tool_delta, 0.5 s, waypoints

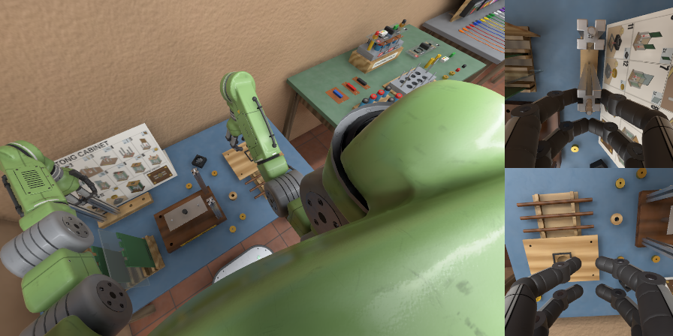R -37 615 439, 0 100 0, -87 0 -50, 15, tips 18 -16 147, 18 15 146, -18 15 146, -18 -15 146. L -603 690 263, 0 100 0, -54 0 84, 16, tips 18 16 146, 18 -16 146, -18 -5 142, -18 5 142. Base. Camera 1672, 0 88 47, 100 0 0

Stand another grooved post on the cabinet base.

R500500500500500500499t500501500i500500500m500500500r500500500 L500500490500500500485t500475488i500536481m500523486r500477486
